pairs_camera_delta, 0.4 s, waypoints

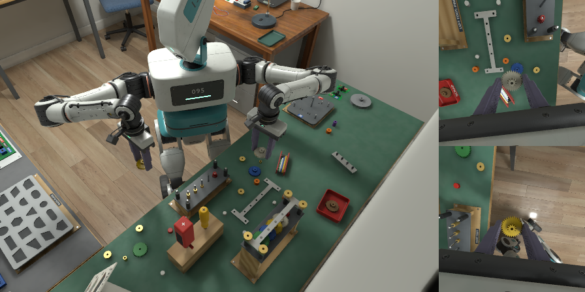R -269 57 1109, -2 65 76, -73 -52 44, 49. L 152 18 1138, -1 65 76, -76 -50 42, 50. Base. Camera 1029, 2 -65 -76

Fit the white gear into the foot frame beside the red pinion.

R: position x=+0 y=+0 z=+0 grip=-10 | L: position x=-95 y=-13 z=+3 rotation rx=-0.3 ry=+1.8 rz=+3.1 grip=-10 | base forward=+0 left=+0 turn_left=+0.0
